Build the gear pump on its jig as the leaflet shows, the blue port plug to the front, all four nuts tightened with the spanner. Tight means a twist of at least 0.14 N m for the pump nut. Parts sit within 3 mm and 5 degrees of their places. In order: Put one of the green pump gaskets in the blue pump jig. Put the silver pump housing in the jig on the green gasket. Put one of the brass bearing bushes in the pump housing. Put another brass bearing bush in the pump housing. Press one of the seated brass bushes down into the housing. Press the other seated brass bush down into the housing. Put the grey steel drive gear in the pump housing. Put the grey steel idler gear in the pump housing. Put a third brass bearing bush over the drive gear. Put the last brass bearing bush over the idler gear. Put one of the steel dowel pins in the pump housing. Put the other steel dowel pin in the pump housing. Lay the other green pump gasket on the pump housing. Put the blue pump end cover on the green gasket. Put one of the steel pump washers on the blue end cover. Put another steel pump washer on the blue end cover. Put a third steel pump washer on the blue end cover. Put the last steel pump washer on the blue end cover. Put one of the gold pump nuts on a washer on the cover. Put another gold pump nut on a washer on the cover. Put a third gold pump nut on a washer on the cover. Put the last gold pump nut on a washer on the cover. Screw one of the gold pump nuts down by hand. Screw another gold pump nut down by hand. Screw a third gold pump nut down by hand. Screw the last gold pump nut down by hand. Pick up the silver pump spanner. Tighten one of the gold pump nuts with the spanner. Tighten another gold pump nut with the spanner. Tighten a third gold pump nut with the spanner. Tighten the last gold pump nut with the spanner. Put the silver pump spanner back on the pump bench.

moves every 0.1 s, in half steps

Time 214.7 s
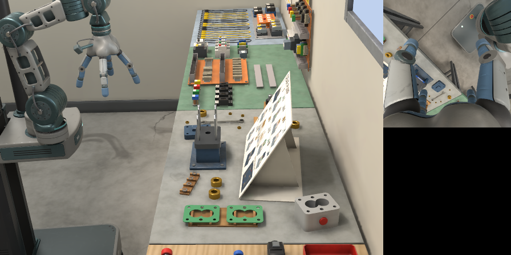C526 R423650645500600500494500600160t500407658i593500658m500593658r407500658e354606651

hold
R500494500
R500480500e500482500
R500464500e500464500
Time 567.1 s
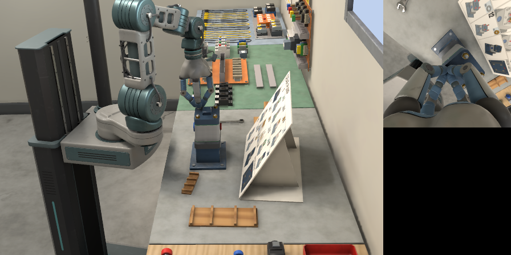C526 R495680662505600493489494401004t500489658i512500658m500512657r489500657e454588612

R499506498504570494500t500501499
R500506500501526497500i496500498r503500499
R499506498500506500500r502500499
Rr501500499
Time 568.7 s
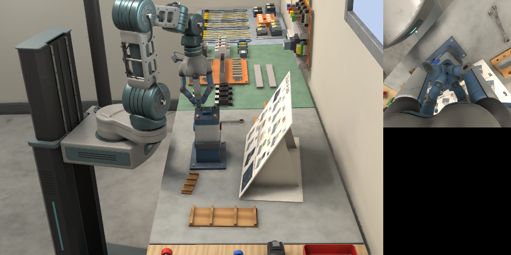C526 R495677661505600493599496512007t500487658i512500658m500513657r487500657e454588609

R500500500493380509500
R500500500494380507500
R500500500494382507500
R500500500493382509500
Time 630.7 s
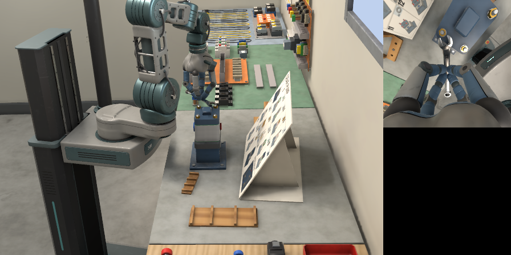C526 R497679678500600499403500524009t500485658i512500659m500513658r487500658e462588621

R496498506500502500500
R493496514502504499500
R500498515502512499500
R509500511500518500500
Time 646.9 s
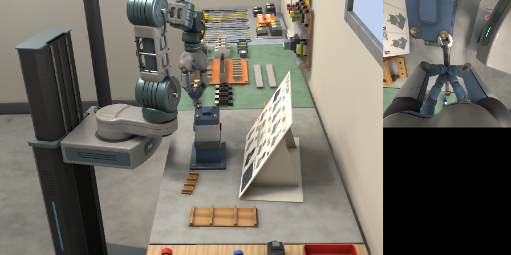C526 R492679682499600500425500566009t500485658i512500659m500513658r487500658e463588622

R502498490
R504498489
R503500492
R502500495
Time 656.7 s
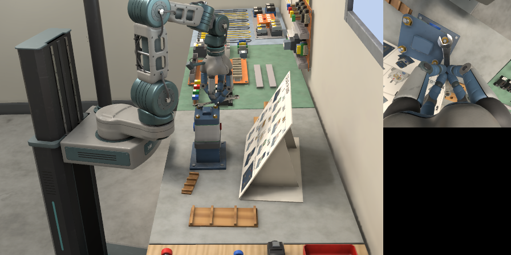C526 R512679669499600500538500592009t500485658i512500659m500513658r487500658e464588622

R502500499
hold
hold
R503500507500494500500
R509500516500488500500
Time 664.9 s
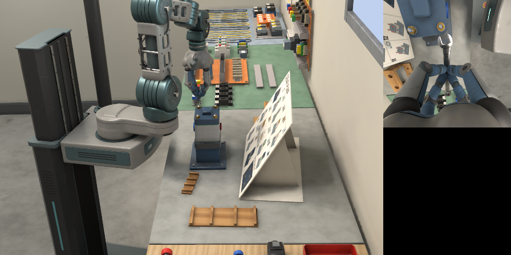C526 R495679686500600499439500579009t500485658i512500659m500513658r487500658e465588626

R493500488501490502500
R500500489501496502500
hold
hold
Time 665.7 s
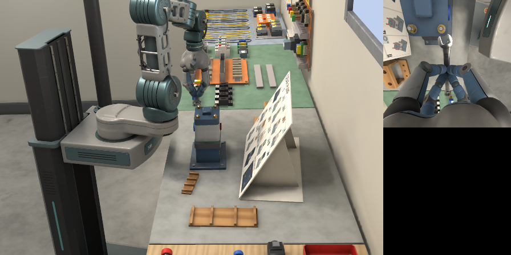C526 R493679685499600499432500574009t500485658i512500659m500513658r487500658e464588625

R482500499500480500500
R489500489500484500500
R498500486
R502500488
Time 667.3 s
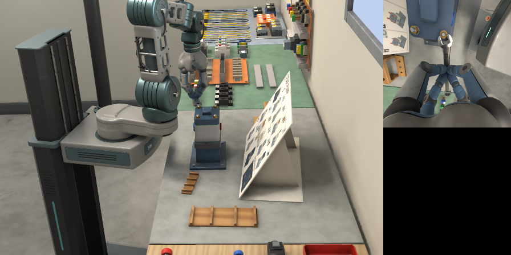C526 R492679682500600500423500564009t500485658i512500659m500513658r487500658e463588621

R502500490
R502500490
R502500490
R505500491
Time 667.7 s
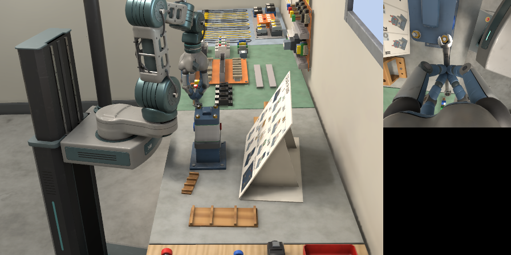C526 R493679680500600500423500564009t500485658i512500659m500513658r487500658e462588620

hold
hold
hold
R513498499500518500500
R523498499500536500500
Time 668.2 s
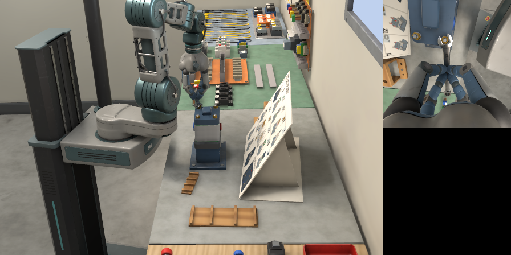C526 R494679679500600500427500568009t500485658i512500659m500513658r487500658e462588620

R528500499500544500500
R527500497500544500500
R526500495500544500500
R527500493500544500500
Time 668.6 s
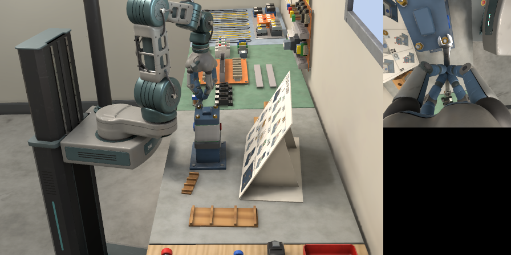C526 R500679679499600500453500588009t500485658i512500659m500513658r487500658e463588623

R527500491499544498500
R526500489501546497500
R525500487502546499500
R522500486500542500500
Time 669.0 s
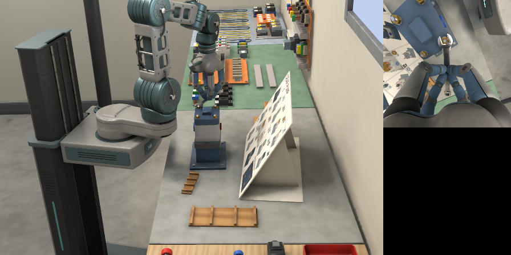C526 R505679676499600500486500599009t500485658i512500659m500513658r487500658e464588624

R513500490500524500500
R505500496500508500500
hold
hold
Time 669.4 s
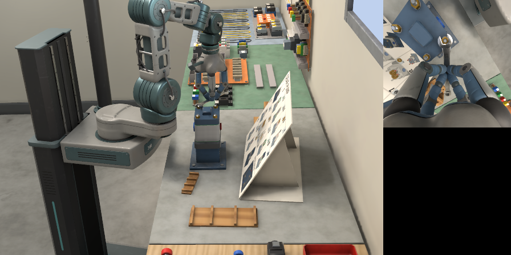C526 R507679675499600500497500600009t500485658i512500659m500513658r487500658e464588624

R506500493500516500500
R513500486500530500500
R516500482500536500500
R514500483500538500500e502502490
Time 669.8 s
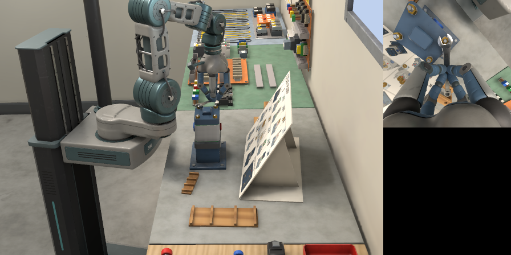C526 R509679673499600500515500599009t500485658i512500659m500513658r487500658e464588624

R514500481499538498500
R511500480499534498500
R508500488500520500500
hold
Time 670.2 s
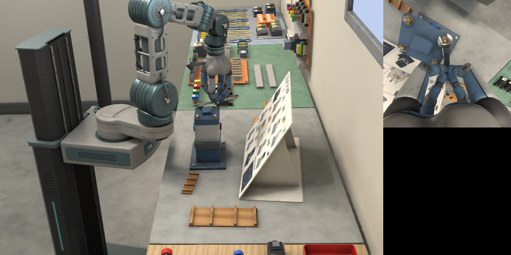C526 R512679669499600500537500593009t500485658i512500659m500513658r487500658e464588622

R499500498502502499500
hold
R500500500
R501500502500498500500
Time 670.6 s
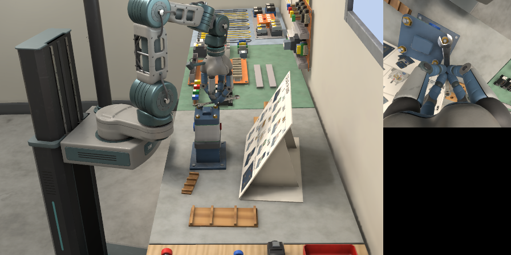C526 R512679669499600501538500592009t500485658i512500659m500513658r487500658e464588622

R504500509500494500500
R509500516500488500500
R516500522500490500500
R518498527499492498500
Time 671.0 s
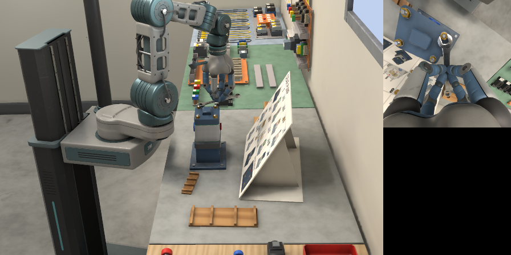C526 R514679672499600500533500595009t500485658i512500659m500513658r487500658e466588625

R506498530499480498500
R488498533500462500500
R471498534500448500500
R460498534502440499500
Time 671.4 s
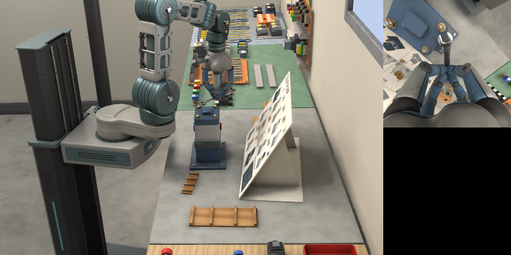C526 R512679679499600500508500600009t500486658i512500659m500513658r487500658e468589628

R454500530502436499500
R452500525500436500500
R451500519500438500500
R452500514500440500500
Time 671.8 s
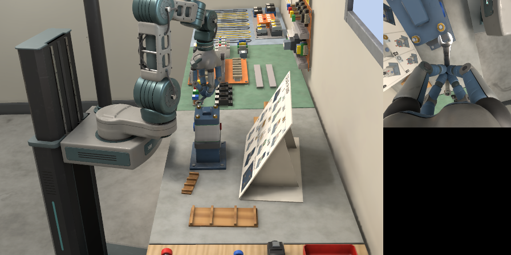C526 R502679685500600500461500592009t500486658i511500658m500513658r487500658e466588627

R459498507501450502500
R468500501501462502500
R482500493500476500500
R492500486500488500500
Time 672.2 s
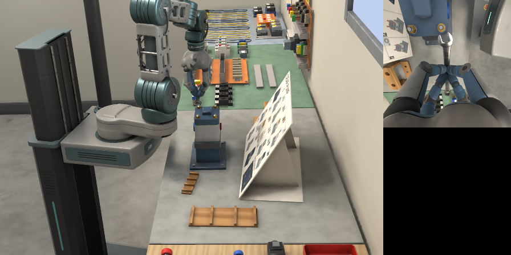C526 R495679685500600500436500577009t500486658i511500658m500513658r487500658e465588625

hold
R500500496
hold
hold
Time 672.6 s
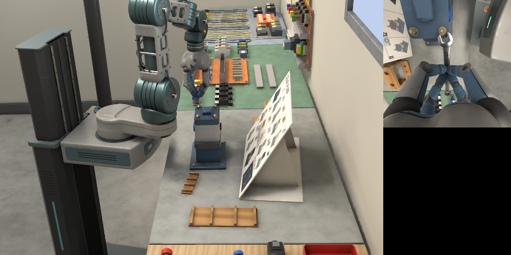C526 R495679684500600500435499576009t500486658i511500658m500513658r487500658e464588624

hold
R497500508498500501500
R494498516498498501500
R489498515500490500500
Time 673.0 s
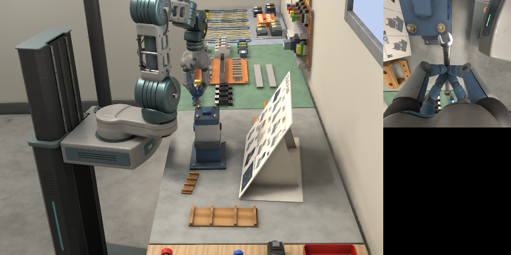C526 R494679686499600499433500575009t500486658i511500658m500513658r487500658e465588625

R485498504500484500500
R485500496500482500500
R489500494500482500500
R493500490
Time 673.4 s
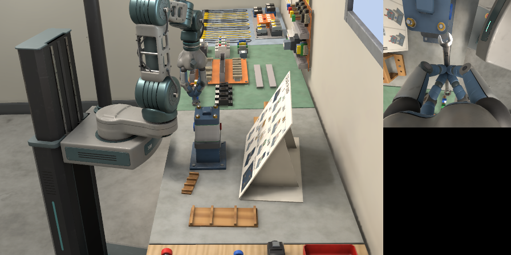C526 R491679685499600499424500565009t500486658i511500658m500513658r487500658e464588624

R499500487500496500500
R502500490
hold
hold
hold
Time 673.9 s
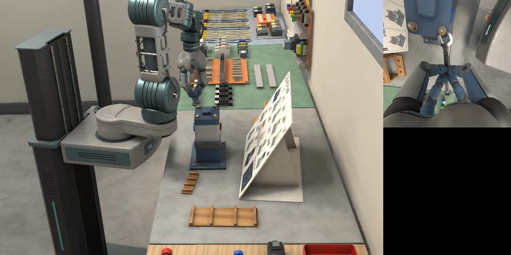C526 R491679684499600499424500565009t500486658i511500658m500513658r487500658e464588623

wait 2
R501500502
R501500502500498500500
hold
R500498496
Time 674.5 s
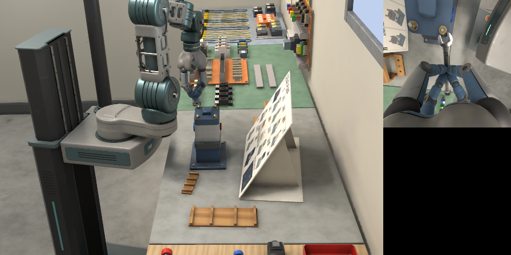C526 R491679684499600499423500564009t500486658i511500658m500513658r487500658e464588623

R503498492
R504500489
R504500489
R502500490
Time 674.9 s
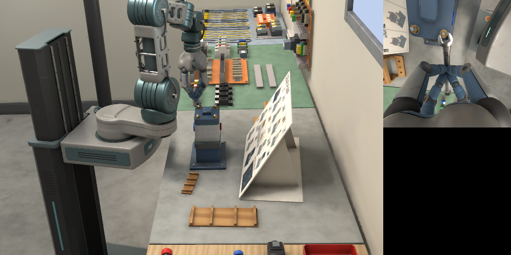C526 R492679682499600499423500564009t500486658i511500658m500513658r487500658e463588622

R503500492
R503500492
R503500492
hold
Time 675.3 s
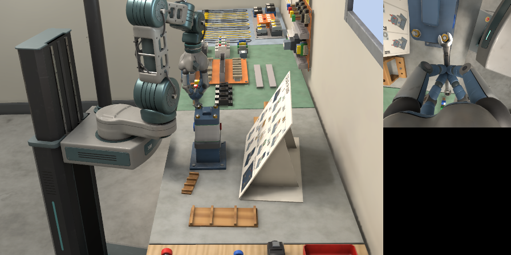C526 R493679680499600499423500564009t500486658i511500658m500513658r487500658e462588621

hold
hold
R512498502500518500500
R524498501499536498500
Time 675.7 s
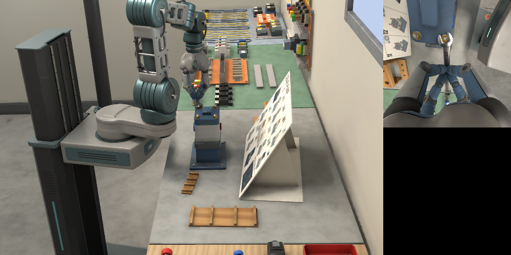C526 R494679680499600499429500571009t500486658i511500658m500513658r487500658e463588621

R528500499499544498500
R529500496500546500500
R530498494500546500500
R529500492500544500500
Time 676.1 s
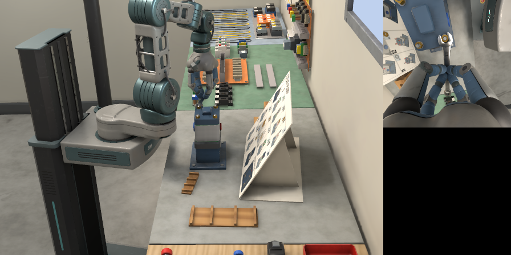C526 R501679680499600499457500590009t500486658i511500658m500513658r487500658e464588624

R526500489500544500500
R527498486499544498500
R526500485499544498500
R523500483500542500500
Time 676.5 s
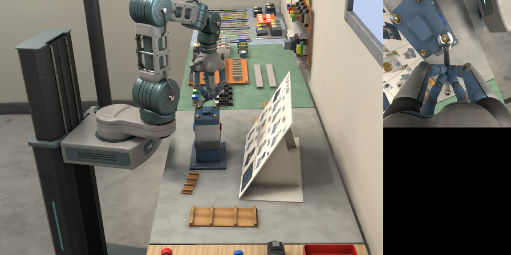C526 R506679677500600500488500599009t500486658i511500658m500513658r487500658e465588624

R514498487500526500500
hold
hold
R499500498500500500500
hold
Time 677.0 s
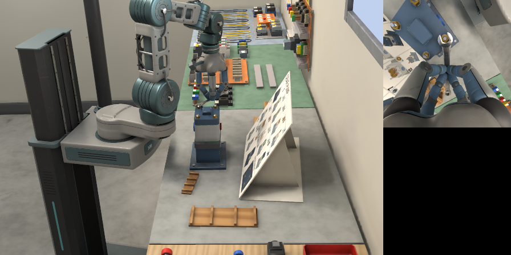C526 R508679676499600500496500600009t500486658i511500658m500513658r487500658e465588624

hold
R506500493500514500500
R513500486500530500500
R515498480500538500500
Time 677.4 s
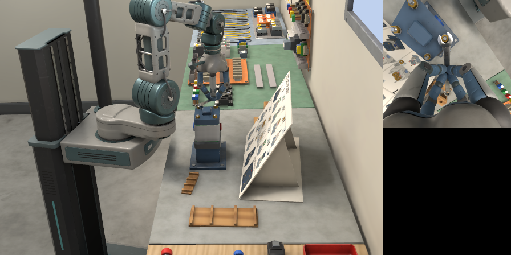C526 R509679675499600500507500600009t500486658i511500658m500513658r487500658e465588624

R515498478499538498500
R514500477499538498500
R512500477500536500500
R507500486500524500500
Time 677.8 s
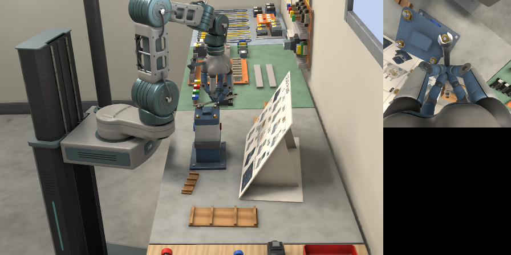C526 R512679670500600500534500594009t500486658i511500658m500513658r487500658e464588623

hold
R501500497
hold
R499498498500500500500
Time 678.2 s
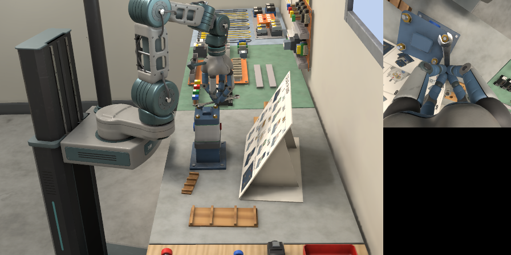C526 R513679670500600500537500593009t500486658i511500658m500513658r487500658e464588623

R497498503500492500500
R498500510500484500500
R507500517
R518496523
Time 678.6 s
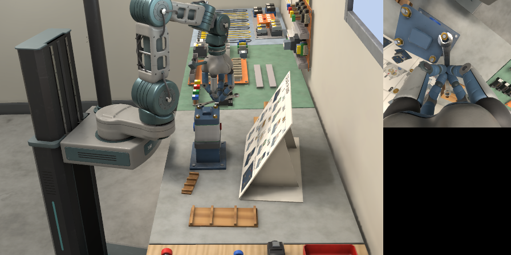C526 R513679672500600500531500595009t500486658i511500658m500513658r487500658e465588624

R521492524
R517488523
R509490535500506500500
R504500555499512498500
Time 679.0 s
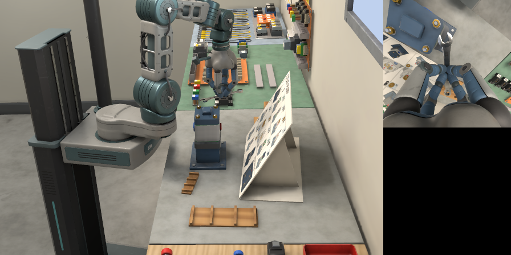C526 R516677679500600500533500594009t500486658i511500658m500513658r487500658e469589629

R503524579499520498500
R504546596500526500500
R506564600500532500500
R504574596500534500500e549528588
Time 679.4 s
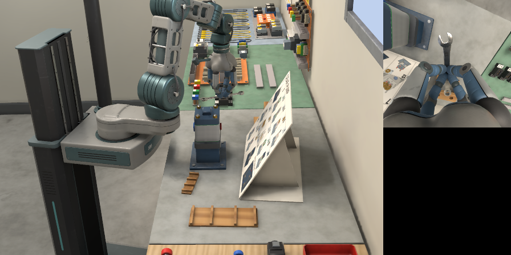C526 R517688699499600499552501586009t500486658i511500658m500513658r487500658e478591645

R504584590502534499500
R504590581502534499500
R503596568502530499500
R501598552502526499500
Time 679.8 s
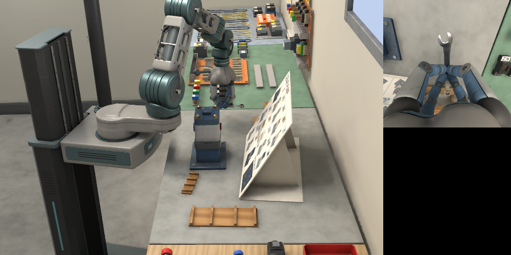C526 R518708716499600499570501571009t500486658i511500658m500513658r487500658e487599664

R500588526502516499500
R502572510502508499500
R503548501
R499528498
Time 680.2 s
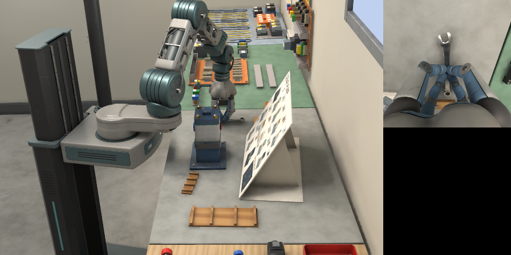C526 R518722718499600499574501567009t500486658i511500658m500513658r487500658e491606674

R499514498
hold
hold
hold
Rt500510494i481500488m500482489r518500489
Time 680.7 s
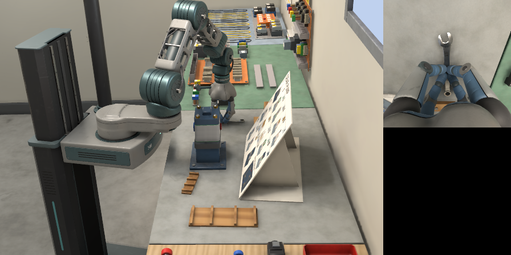C526 R518723718500600500574500567009t500486658i511500658m500513658r487500658e492607674

R500498500t500494498i501500496m500501496r499500496
Rt500482499i525500499m500523499r476500499
Rt500476501i531500500m500531500r468500501
Rt500475501i531500501m500530501r470500501
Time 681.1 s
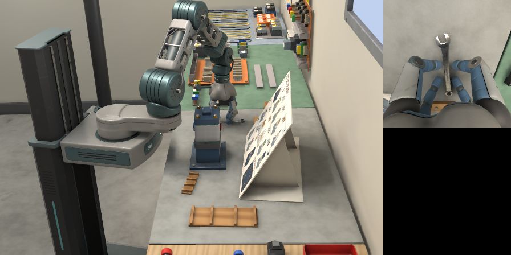C526 R518723718500600500574500567050t500466657i534500658m500535658r465500658e492607674

Rt500485501i516500500m500516500r485500500
Rt500493500m500506500
Rm500501500
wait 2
R500498500
R500494500
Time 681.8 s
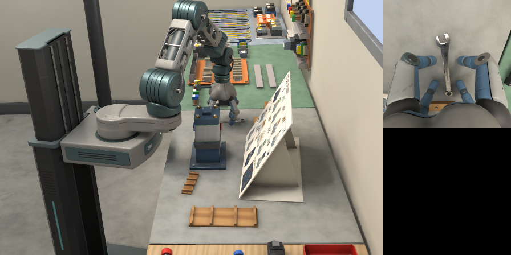C526 R518723718499600500574501567071t500455657i544500657m500545657r455500657e492607674

R500484500
R499472498
R499454498
R500436500
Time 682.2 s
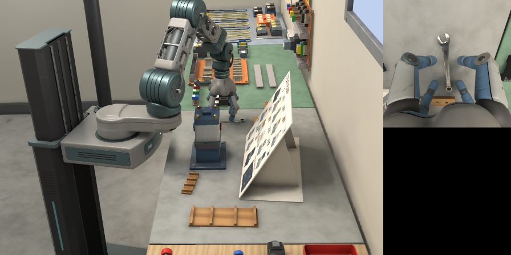C526 R518717718500600500574500567071t500455657i544500657m500545657r455500657e490604671

R500424500
R500420500
R500426500
R500438500
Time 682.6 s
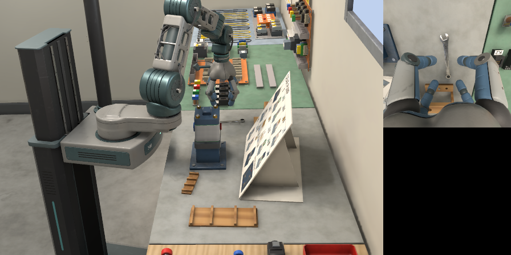C526 R518700718500600500574500567071t500455657i544500657m500545657r455500657e486598665

R500454500
R500470500
R500486500
hold
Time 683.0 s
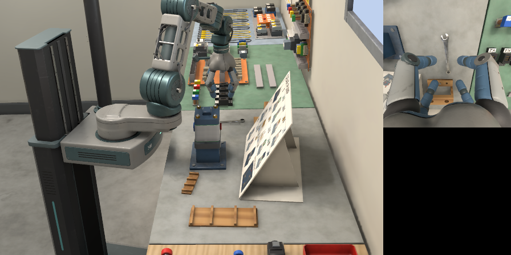C526 R518693718500600500574500567071t500455657i544500657m500545657r455500657e484596663

hold
R500500500
hold
hold
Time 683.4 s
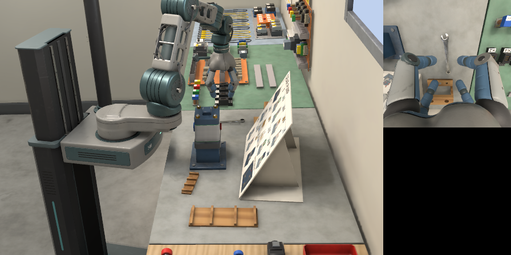C526 R518693718499600500574501567071t500455657i544500657m500545657r455500657e484596663

hold
hold
hold
